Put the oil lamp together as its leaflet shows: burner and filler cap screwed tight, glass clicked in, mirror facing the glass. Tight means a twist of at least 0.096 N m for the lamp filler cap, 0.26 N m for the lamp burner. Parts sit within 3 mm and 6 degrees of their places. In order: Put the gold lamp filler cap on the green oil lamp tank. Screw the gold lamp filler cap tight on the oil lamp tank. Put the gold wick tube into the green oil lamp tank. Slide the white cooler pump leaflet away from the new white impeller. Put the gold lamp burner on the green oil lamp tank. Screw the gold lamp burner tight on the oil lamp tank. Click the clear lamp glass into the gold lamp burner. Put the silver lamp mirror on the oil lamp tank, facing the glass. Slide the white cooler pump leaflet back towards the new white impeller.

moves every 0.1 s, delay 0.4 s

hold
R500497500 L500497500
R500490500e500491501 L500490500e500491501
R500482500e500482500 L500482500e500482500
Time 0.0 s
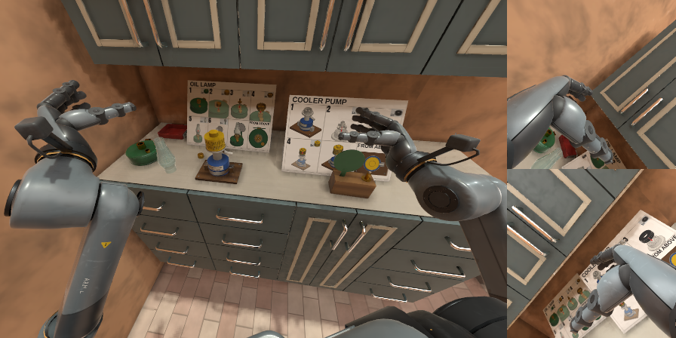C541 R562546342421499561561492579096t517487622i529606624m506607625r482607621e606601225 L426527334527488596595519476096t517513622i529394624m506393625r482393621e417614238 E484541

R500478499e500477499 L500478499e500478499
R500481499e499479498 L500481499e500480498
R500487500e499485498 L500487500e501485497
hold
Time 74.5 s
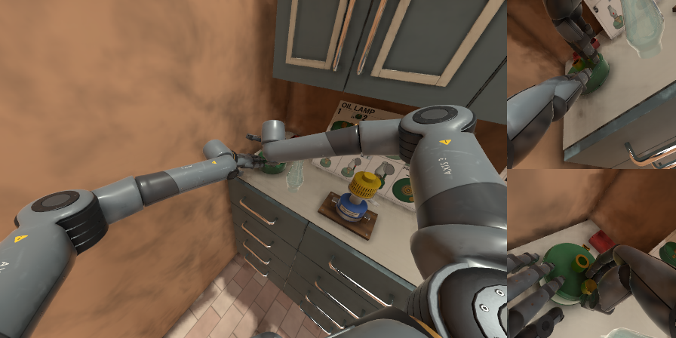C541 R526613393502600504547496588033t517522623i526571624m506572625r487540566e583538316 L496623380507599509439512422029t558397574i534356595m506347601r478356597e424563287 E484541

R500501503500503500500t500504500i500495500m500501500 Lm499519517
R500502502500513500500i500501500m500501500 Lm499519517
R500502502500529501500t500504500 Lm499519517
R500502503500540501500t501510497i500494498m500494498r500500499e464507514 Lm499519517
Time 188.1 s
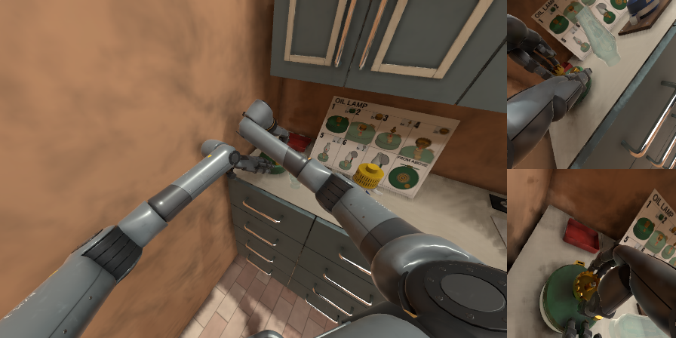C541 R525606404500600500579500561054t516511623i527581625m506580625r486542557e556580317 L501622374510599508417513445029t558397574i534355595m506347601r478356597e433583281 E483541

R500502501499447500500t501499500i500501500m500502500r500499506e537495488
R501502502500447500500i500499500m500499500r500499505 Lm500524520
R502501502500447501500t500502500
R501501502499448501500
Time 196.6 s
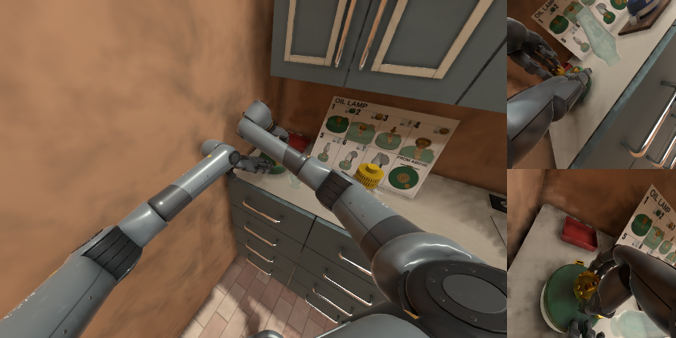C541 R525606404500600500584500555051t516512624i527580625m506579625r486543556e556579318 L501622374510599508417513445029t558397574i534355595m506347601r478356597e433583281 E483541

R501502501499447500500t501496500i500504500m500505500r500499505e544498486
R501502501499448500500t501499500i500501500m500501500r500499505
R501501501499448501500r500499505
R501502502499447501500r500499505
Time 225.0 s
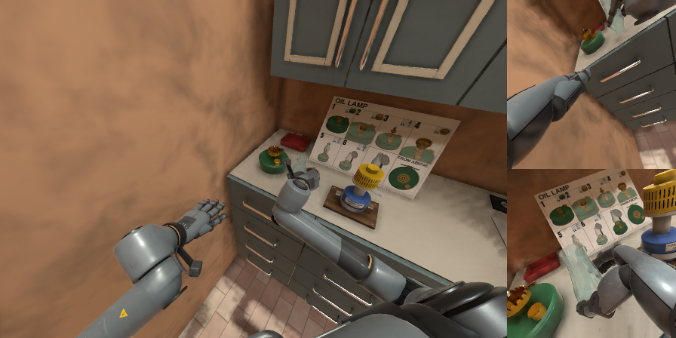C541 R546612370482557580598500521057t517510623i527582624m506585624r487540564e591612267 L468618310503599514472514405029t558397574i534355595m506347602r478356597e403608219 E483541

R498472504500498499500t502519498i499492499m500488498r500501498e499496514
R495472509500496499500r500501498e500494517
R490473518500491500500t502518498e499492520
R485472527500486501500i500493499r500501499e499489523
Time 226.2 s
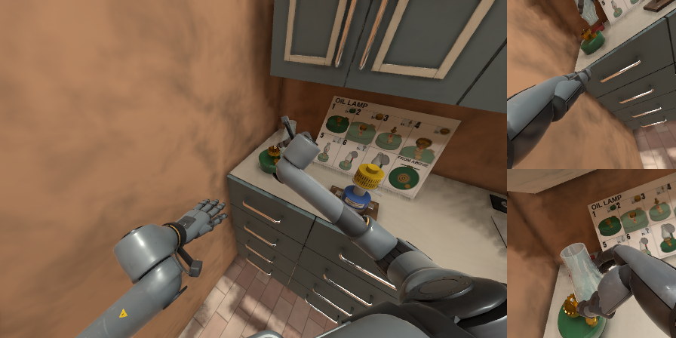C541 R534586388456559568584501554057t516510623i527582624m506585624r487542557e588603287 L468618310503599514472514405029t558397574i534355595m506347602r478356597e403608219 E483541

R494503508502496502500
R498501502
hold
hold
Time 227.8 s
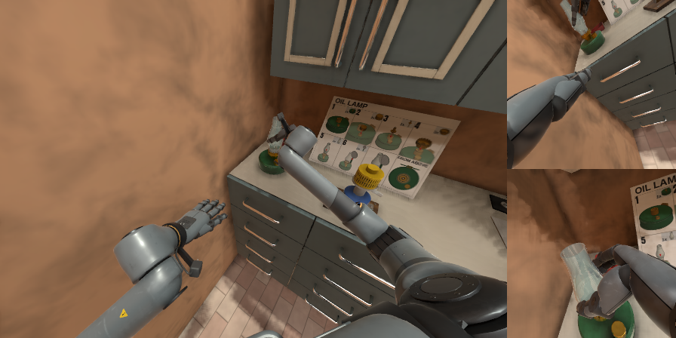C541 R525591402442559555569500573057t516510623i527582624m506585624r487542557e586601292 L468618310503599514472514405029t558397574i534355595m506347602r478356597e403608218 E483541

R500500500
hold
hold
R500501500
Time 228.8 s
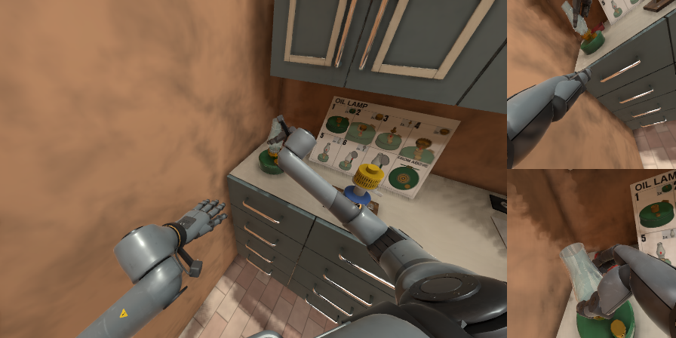C541 R525593403442559555569500573057t517510623i527582624m506585624r487542557e586601291 L468618310503599514472514405029t558397574i534355595m506347602r478356597e403608219 E483541

hold
R500503501
R500500501t500521498
R500498501
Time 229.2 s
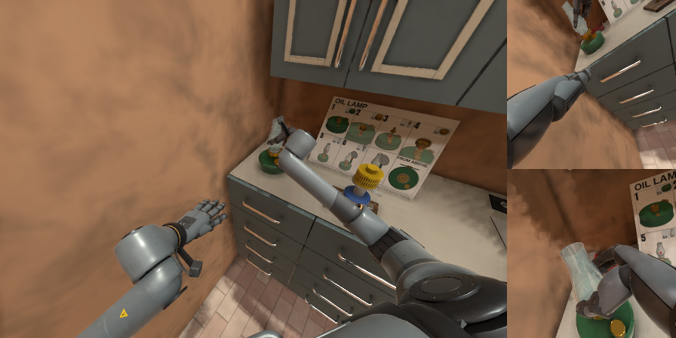C541 R525593403441559556569500573057t517510623i527582625m506585624r486543556e587601291 L468618310503599514472514405029t558397574i534355595m506347602r478356597e403608219 E483541

R500497501
hold
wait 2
Rt501515499i500494500m500491499
R500499499t500505500i500498500m500497500
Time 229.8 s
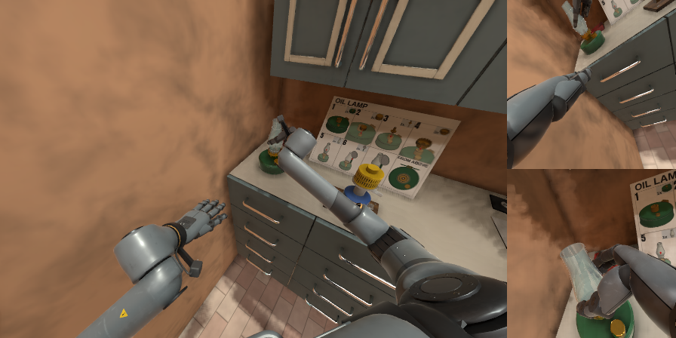C541 R525593403442560555569500573057t516510623i527582625m506585624r486543556e586601291 L468618310503599514472514405029t558397574i534355595m506347602r478356597e403608218 E483541

R500500499t500499500i500501500m500501500
R501501497t500499500i500501500m500501500
R507501492t500498500i500502500m500502500
R514500486t500498500i500502500m500502500
R522500479t500494500i501506500m500505500r500499502
R528500473t500490500i501512500m500510500r500499505e526501473
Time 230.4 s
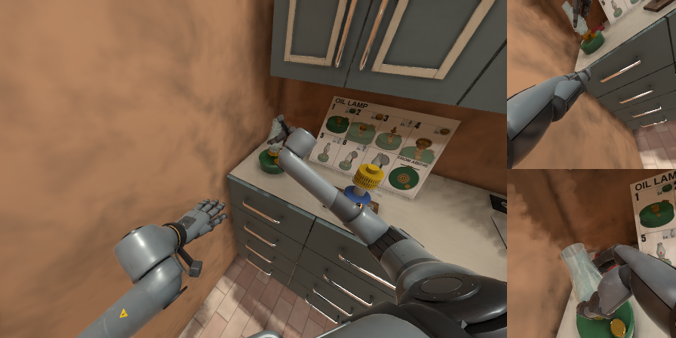C541 R525593403441559555569500573060t516508624i527583625m506587625r486543556e586601291 L468618310503599514472514405029t558397574i534355595m506347602r478356597e402608218 E483541

R528498468501503499500t500488500i501513500m500512500r500499506e525501470
R525496463502507498500m500507500r500499505
R521493455505515496500r500499505
R519490446508523494500r500499504e501514469
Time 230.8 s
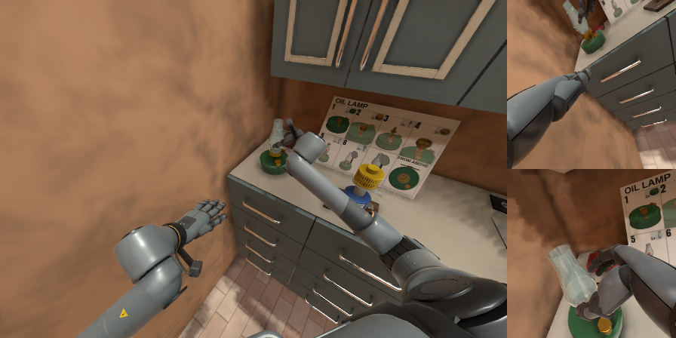C541 R533593396442559555569500572068t516504624i527588625m506590625r486542557e591602286 L468618310503599514472514405029t558397574i534355595m506347602r478356597e403608218 E483541

R517488441509528493500t501500500r500499503e497513475
R517488440509529493500e494511482
R517489441509529494500r500500501e487514485
R519490442508529494500e473524479
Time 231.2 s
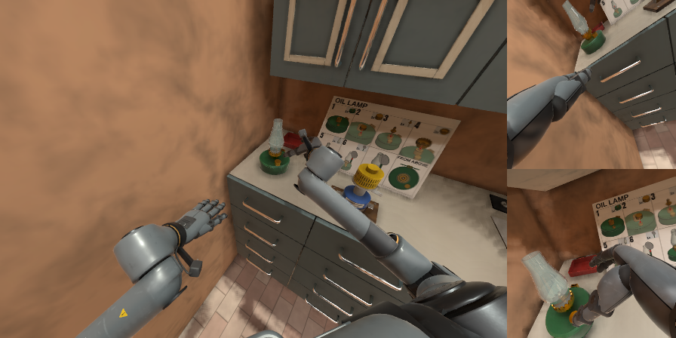C541 R544591379454558567579493560089t516494624i528599625m506599625r487541564e599604272 L468618310503599514472514405029t558397574i534355595m506347602r478356597e402608219 E483541

R522492444508529494500e460530469
R525493446509530495500e456528460
R528495451508529495500e459520457
R531497458507527495500e464513458
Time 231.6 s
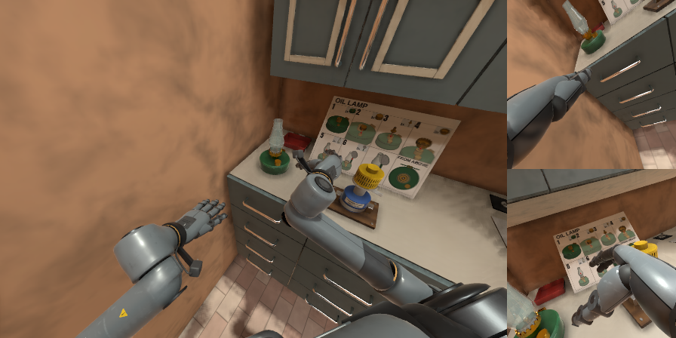C541 R554585354492550586596479521089t517494624i528599625m506599625r487540566e597609262 L468618310503599514472514405029t558397574i534355595m506347602r478356597e402608219 E483541

R532500468506524496500e469508464
R529501476505520497500e479504475
R523501483504515497500
R517501488502511498500
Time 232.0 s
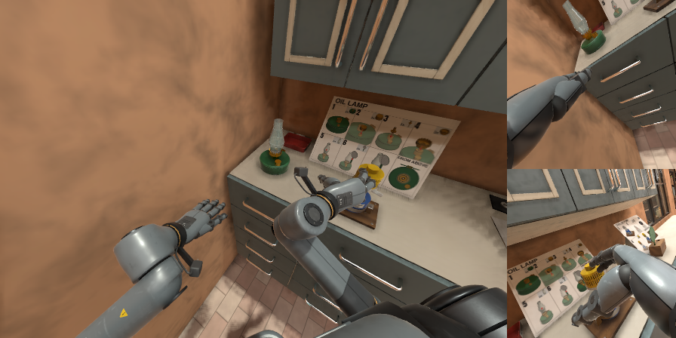C541 R567582332532540586594472478089t517494624i528599625m506599625r487540566e581620246 L468618310503599514472514405029t558397574i534355595m506347602r478356597e403608219 E483541

R509501494501506499500
hold
R500500500
hold
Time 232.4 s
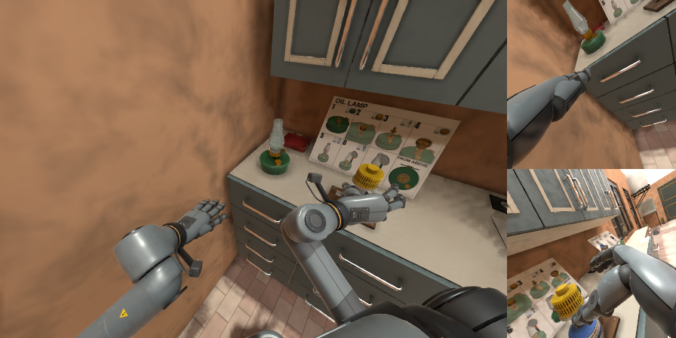C541 R579582322555532577583470453089t517494624i528599625m506599625r487540566e572622235 L468618310503599514472514405029t558397574i534355595m506347602r478356597e403608219 E483541

E498500
E481500
E452500
E419500
E397500
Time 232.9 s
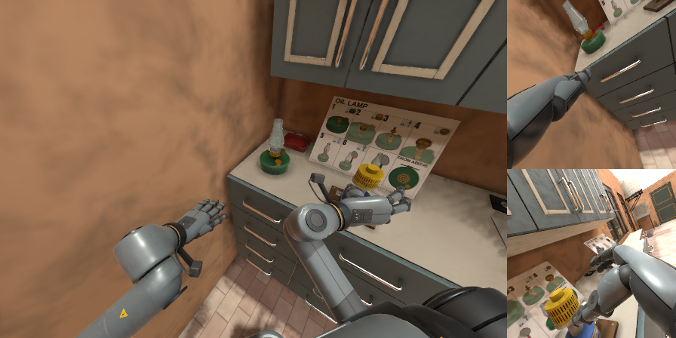C541 R581582321558532575581470450089t517494624i528599625m506599625r487540566e572622234 L468618310503599514472514405029t558397574i534355595m506347602r478356597e403608219 E483541

E392500
E409500
E442500
hold
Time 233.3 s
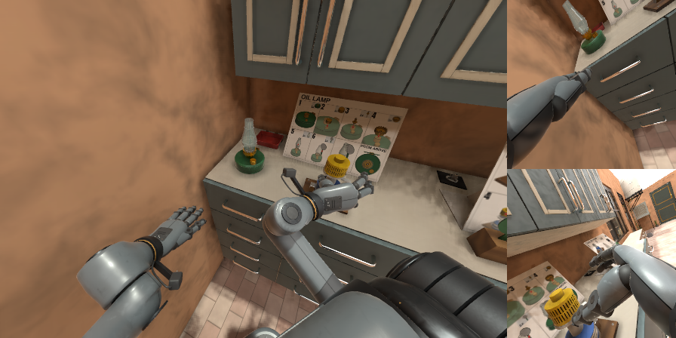C541 R558582335540532586590470469089t517494624i528599625m506599625r487540566e569622249 L450618300500599514493514401029t558397574i534355595m506347602r478356597e406608197 E470541

hold
hold
hold
hold
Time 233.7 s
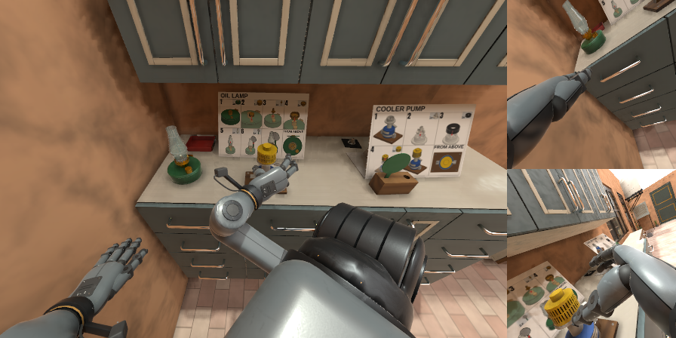C541 R515582348507532595595470503089t517494624i528599625m506599625r487540566e556622271 L427618276495599513528514405029t558397574i534355595m506347602r478356597e422608165 E450541

hold
R500499500 L500499500
R500495500e499496500 L500495500e502497501
R500487500e500487500 L500487500e502489501
R500479500e499480501 L501479500e500481501
R501475499e498479502 L501475500e499478502
R501475500e497480502 L500475500e498479502
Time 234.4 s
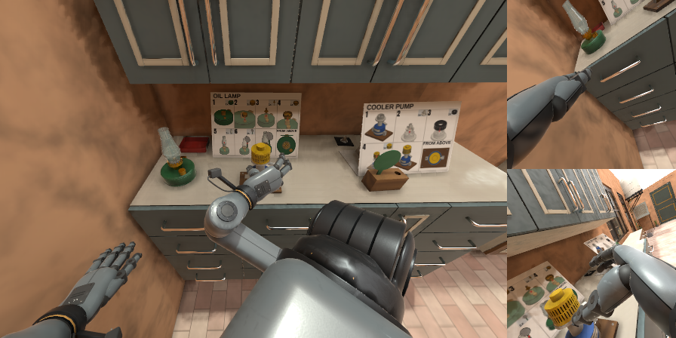C541 R513582348505532595595470505089t517494624i528599625m506599625r487540566e555622272 L426618275494599513530514406029t558397574i534355595m506347602r478356597e424608163 E448541

R500478500e499480501 L500478500e499480501
R499484500e502479498 L500484500e502480498
R500492500e504484497 L500492500e503486497
hold
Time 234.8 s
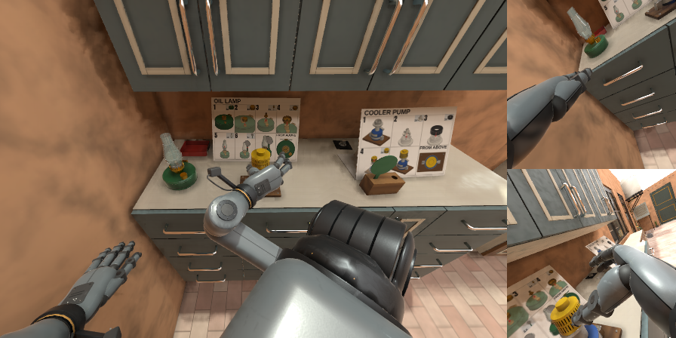C541 R513581348505532595595470505089t517494624i528599625m506599625r487540566e554622272 L426617275494599513530514406029t558397574i534355595m506347602r478356597e424609164 E448541

hold
hold
hold
R510504500502504501500t500503500i500498500m500499500
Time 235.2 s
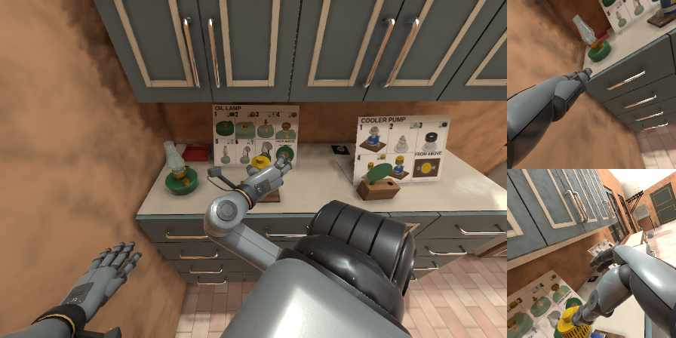C541 R513582348505532595595470505089t517494624i528599625m506599625r487540566e555622272 L426618275495599513530514406029t558397574i534355595m506347602r478356597e424609163 E448541

R522508500505508502500t500508500i499492500m500493500
R536512501507513502500t500512500i499488500m500489500
R546514502508517503500t500511500i499489500m500489500
R552512502508520504500t500511500i499489500m500488500
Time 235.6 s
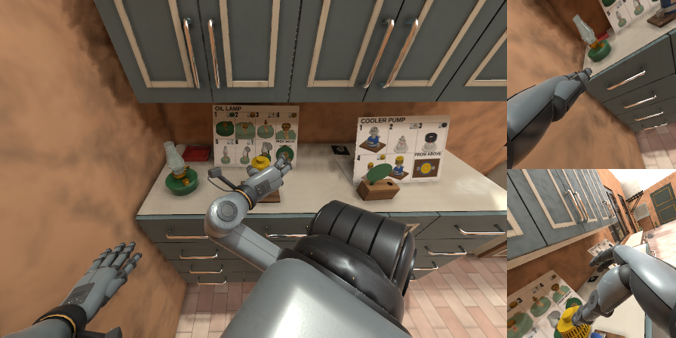C541 R513582348505532595595470505089t517494624i528599625m506599625r487540566e555622272 L426618275495599513530514406029t558397574i534355595m506347602r478356597e424609163 E448541

R554510502508522504500t500512500i499489500m500488500
R556508502507521505500t500511500i499489500m500488500e506497492
R557506502507519506500t500510500i499488500m500488500e505497493
R557504503506518507500t500509500i499495500m500494500e502498494
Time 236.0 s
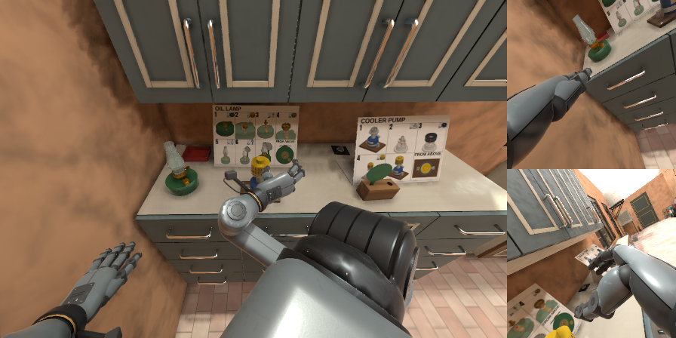C541 R527586349521523595595474485067t517505624i527588625m506590625r487540566e561619266 L426618275495599513530514406029t558397574i534355595m506347602r478356597e424609163 E448541

R557505505504518508500t500507500i499494500m500494500e497500499
R556506509502520509500t500503500e482508506
R554508513500522510500t500500499i500498500m500498500e472513519
R547509518499523509500t500505499i500496499m500496499r500500499e463515533
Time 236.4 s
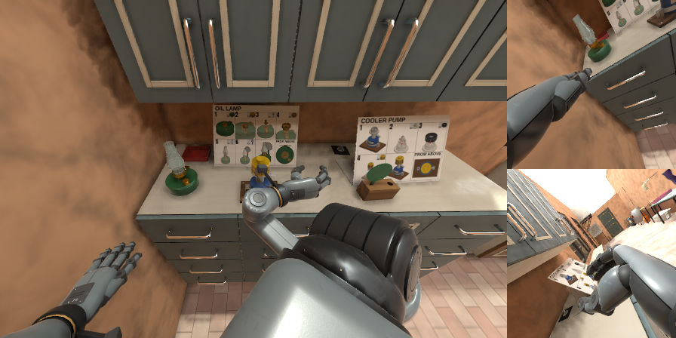C541 R552590349547515587588484455040t517518624i526574625m506575625r487540566e565617261 L426618275495599513530514406029t558397574i534355595m506347602r478356597e424609163 E448541

R541509521498524508500t500502500i500500499m500499500r500500501e457513546
R534510522497524506500e458507554
R530510523496525505500i500501500m500501500r500500501e464499559
R526509524496525505500e470490563
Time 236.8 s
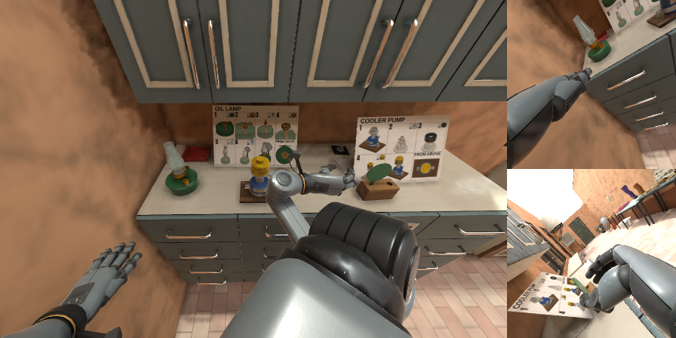C541 R577593352568519570572496431029t517523624i526569625m506569625r487541566e559620264 L426618275494599513530514406029t558397574i534355595m506347602r478356597e424609163 E448541

R524509525496524505500e474483563
R521508522497521503500e479478557
R517506519497519502500e484475550
R512505515498514502500e489477539
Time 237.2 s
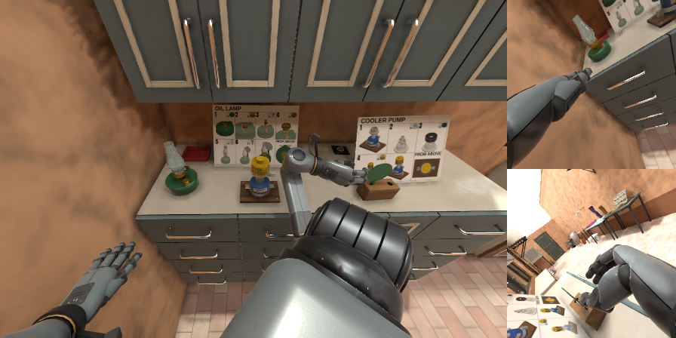C541 R593597360587528541544498410026t517525624i525568624m506568625r487540567e543623285 L426618275494599513530514406029t558397574i534355595m506347602r478356597e424609163 E448541

R508503511498510502500e493481528
R504502505499505501500e496489514
hold
hold
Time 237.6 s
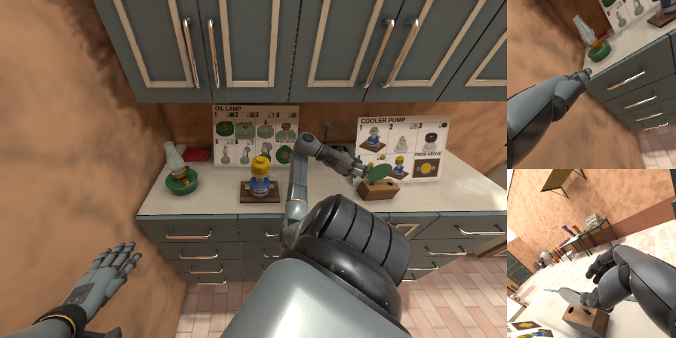C541 R602601368594534509512495401026t517525624i525568624m506569625r487540567e533614310 L426618275494599513530514406029t558397574i534355595m506347602r478356597e424609163 E448541

hold
hold
hold
R506505501499502501500t500501500e499496506
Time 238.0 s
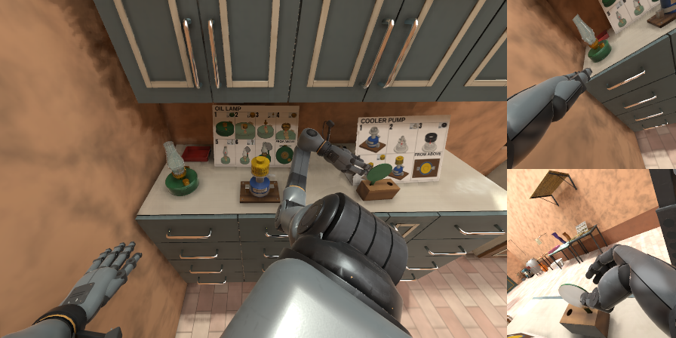C541 R605602371593535499502493400026t517525624i525568624m506569625r487540567e531609318 L426618275494599513530514406029t558397574i534355595m506347602r478356597e424609163 E448541

R511510501498504502500t500508499i500498500m500497499r500500499e498492511
R514512501t500503500i500499500m500498500e498492510 L500500500
R515510500500501500500t500504499i500499500m500498499e498494506
R514508499t501512496i500494498m500494498r500500498
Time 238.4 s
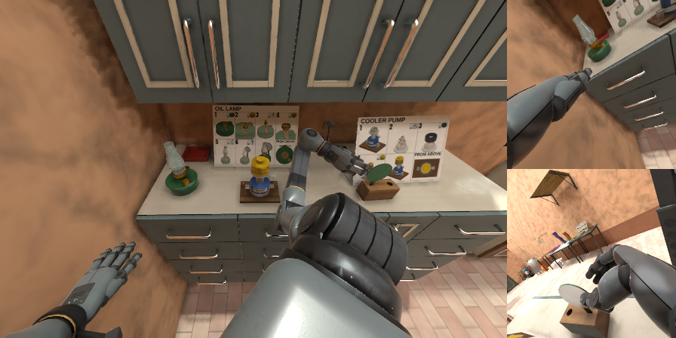C541 R605602371593536499502493400026t517525624i525568624m506569625r487540567e531609318 L426618275494599513530514406029t558397574i534355595m506347602r478356597e424609163 E448541

R511506499t499500500i500501500m500500501r500500501
R507503499t500505499i500498500m500498500r500500499
Rt501508498i500496500m500496499r500500497
Rt500494502i500500501m500501501r500500501
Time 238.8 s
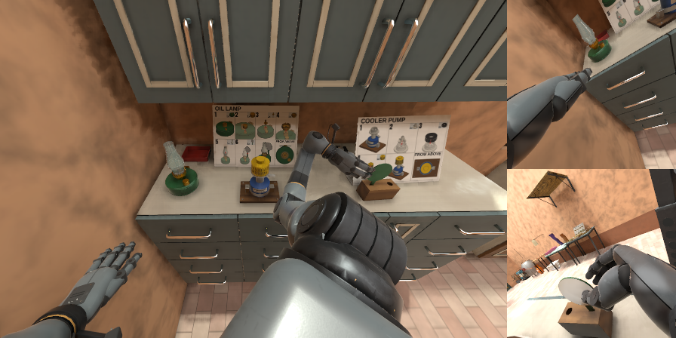C541 R611607371593537495498491400020t517530623i525567624m506566624r487540566e531606321 L426618275494599513530514406029t558397574i534355595m506347602r478356597e424609163 E448541

Rt500491502m500502501
hold
hold
hold
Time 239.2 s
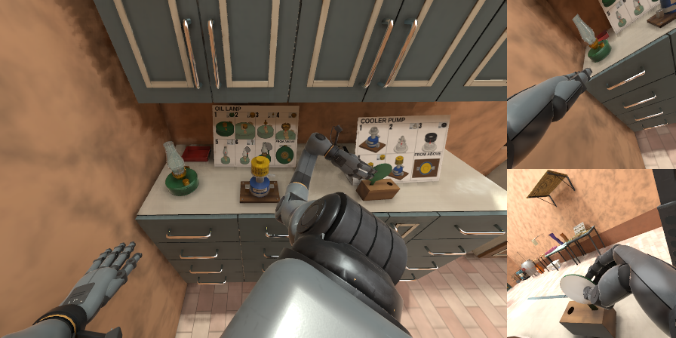C541 R613608371593537495499491400007t518539621i525563624m506562623r487541564e532606322 L426618275494599513530514406029t558397574i534355595m506347602r478356597e424609163 E448541

R500500499
hold
hold
hold
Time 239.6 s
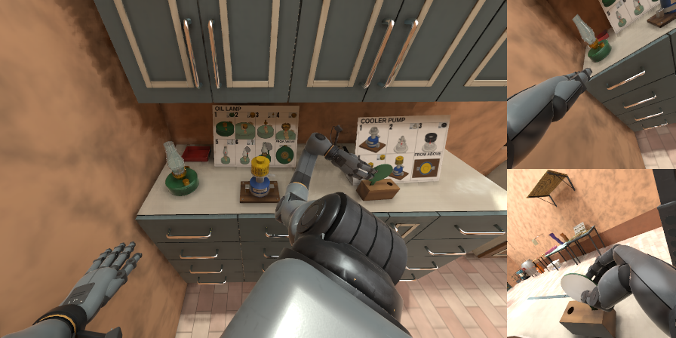C541 R613608371593537496499491400021t517528624i525565625m506565625r487540567e532606322 L426618275494599513530514406029t558397574i534355595m506347602r478356597e424609163 E448541

R500500499t500505500i499495500m500495500
R501500498
Rt500505500i499494500m500495500
Rt500504500i499494500m500495500
Rt500504500i499494500m500495500
Rt500504500i499494500m500495500
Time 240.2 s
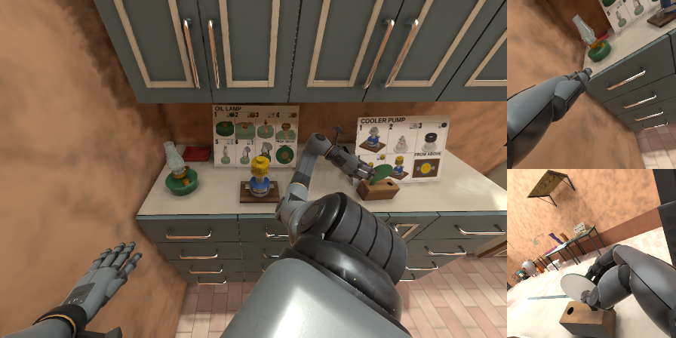C541 R613608371593537496499491400016t517530624i525563625m506563625r487540567e532606321 L426618275494599513530514406029t558397574i534355595m506347602r478356597e424609163 E448541

Rt500504500i499494500m500495500
Rt499504500m500495500
Rt500501500i500497499m500499500
Rt501510496i499493496m500496497r500500498
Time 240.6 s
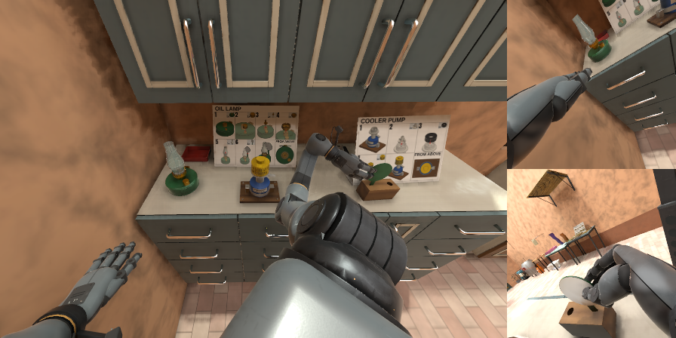C541 R613608370593537496499491400005t517535624i524556625m506557625r487540567e532606321 L426618275494599513530514406029t558397574i534355595m506347602r478356597e424609163 E448541

Rt502520491i499488494m500492494r500500497
R500500500t504532484i499482492m500486491
Rt505535480i498479490m500484490r500500497
R499498500t506535481r500500497
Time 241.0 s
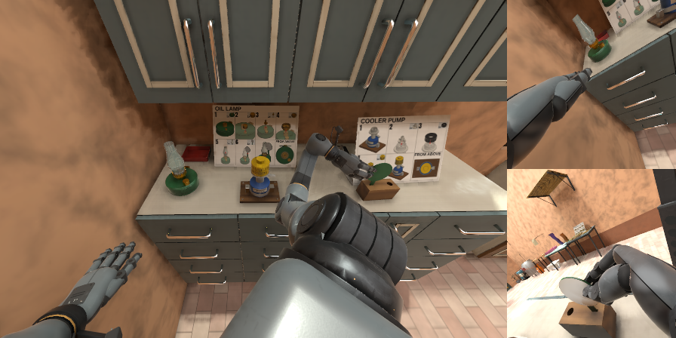C541 R613608370593537496499491400000t517537624i524553626m506553625r487540567e532606321 L426618275494599513530514406029t558397574i534355595m506347602r478356597e424609163 E448541

Rr500500497
R500495500r500500497
R500493500r500500497
R500491499
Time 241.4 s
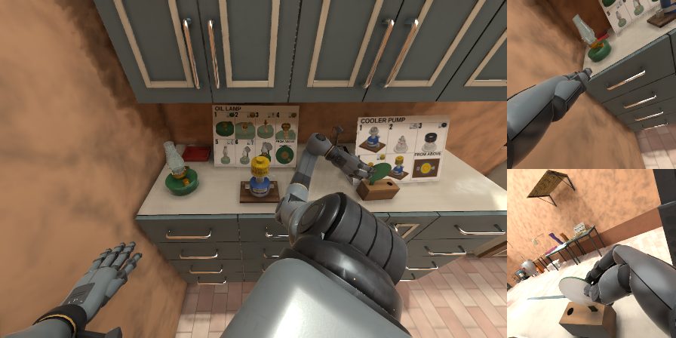C541 R613608370593537496499491400000t516540622i524553625m506553624r487541563e532606321 L426618275494599513530514406029t558397574i534355595m506347602r478356597e424609163 E448541

R499492499r500501497
R499494500
hold
Rr500501499
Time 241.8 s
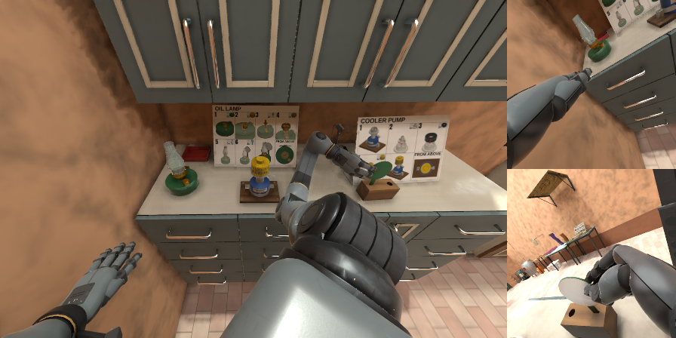C541 R613606370593537496499491400000t516540623i524553625m506553624r487541560e532606321 L426618275494599513530514406029t558397574i534355595m506347602r478356597e424609163 E448541

hold
R500498499
R500491499
R500483500e495495505
R500476500e491492509
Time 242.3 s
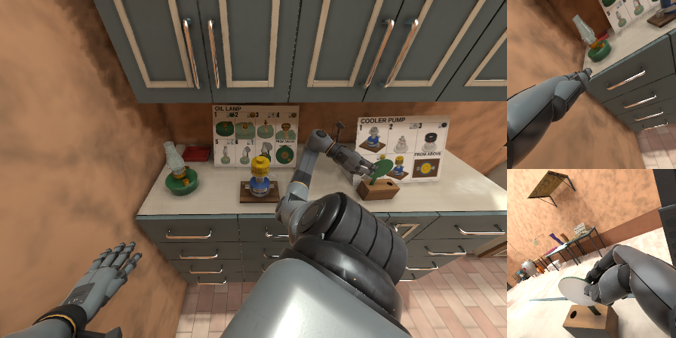C541 R613604370593537496499491400000t516540623i524553625m506553624r487542557e532606322 L426618275494599513530514406029t558397574i534355595m506347602r478356597e424609163 E448541

R499473500e493493508
R499475499
R499479498
R496486493498498498500
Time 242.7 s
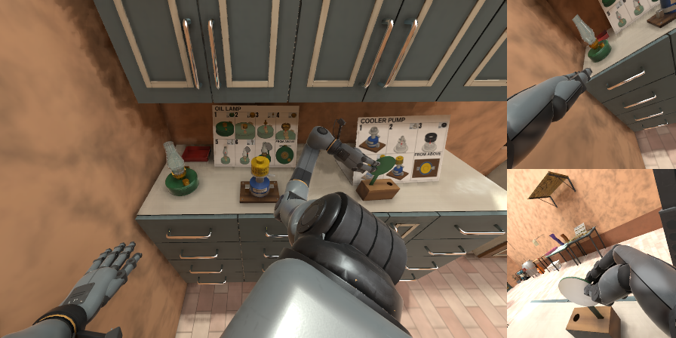C541 R613600370593537496499491400000t516540623i524553625m506553624r486542557e531605322 L426618275494599513530514406029t558397574i534355595m506347602r478356597e424609163 E448541

R492492486496495495500
R485495478493492492500
R480494471492489490500
R477493470491487489500
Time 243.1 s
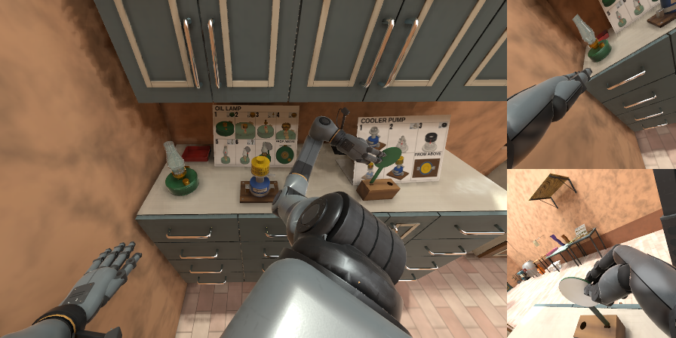C541 R613589370593537496499491400000t516540623i524553625m506553624r486542557e530602325 L426618275494599513530514406029t558397574i534355595m506347602r478356597e424609163 E448541

R476493472491487490500
R473494475491486492500
R471494478491485493500e500516443
R469494483492485495500t508534481i498478489m500484491r500501500e511512446
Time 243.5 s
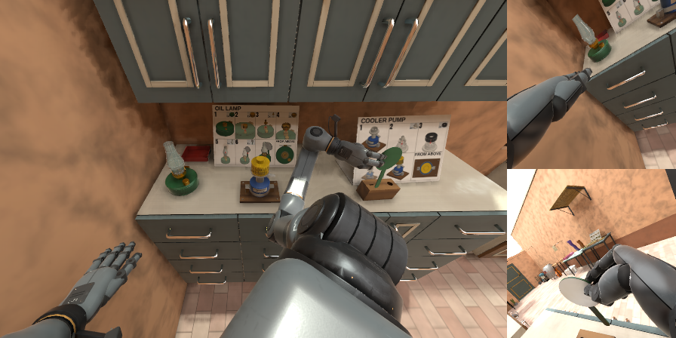C541 R607586360596526506512481403000t516540623i524553625m506553624r486542557e526613311 L426618275494599513530514406029t558397574i534355595m506347602r478356597e424609163 E448541

R468495489493485497500e517508453
R468495494493484498500e518504461
R467495498493483499500e520502467
R463495502494482501500e524500474
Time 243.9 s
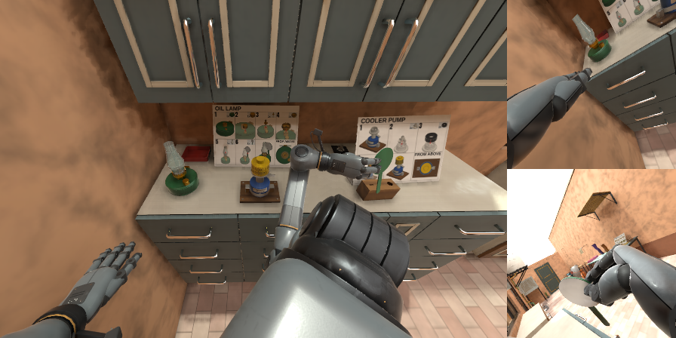C541 R595583350595517525530466411000t516540623i524553625m506553624r486542557e523622287 L426618275494599513530514406029t558397574i534355595m506347602r478356597e424609163 E448541

R459495506494480502500e528499483
R456494511494478503500e530499494
R454495517495476505500e527499505
R452495523496475506500e514499511
